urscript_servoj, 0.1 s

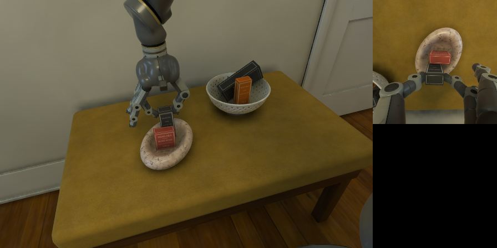R joints -23 57 5 80 -21 49 -67, 647 282 135, 3 -1 -100, 8 100 0, 36, tips 0 -32 175, 30 96 176, 0 28 178, -30 103 173. Torso joints 565. Camera 77 337 543, 75 -15 -64, -26 -96 -7
servoj([-0.3950, 0.9920, 0.0920, 1.3922, -0.3655, 0.8635, -1.1709])
rq_move(195)
set_thumb([0.000, -0.032, 0.175])
set_index([0.030, 0.096, 0.176])
set_middle([0.000, 0.028, 0.178])
set_ring([-0.030, 0.103, 0.173])
set_torso([0.565])

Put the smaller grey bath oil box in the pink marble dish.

servoj([-0.3955, 1.0003, 0.0921, 1.3996, -0.3627, 0.8416, -1.1615])
rq_move(219)
set_thumb([0.000, -0.017, 0.171])
set_middle([0.000, 0.005, 0.170])
set_ring([-0.030, 0.109, 0.170])
